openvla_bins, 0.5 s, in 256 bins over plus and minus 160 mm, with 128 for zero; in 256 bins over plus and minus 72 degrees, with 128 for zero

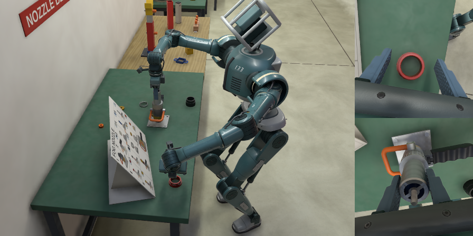R -107 -120 1747, 1 80 60, 6 -59 80, 40. L -11 232 1455, 6 36 93, 99 5 -9, 71. Base. Camera 1114, -1 -80 -59

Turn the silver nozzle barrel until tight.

128 128 128 128 128 127 120 128 128 128 128 128 128 164 128 128 128
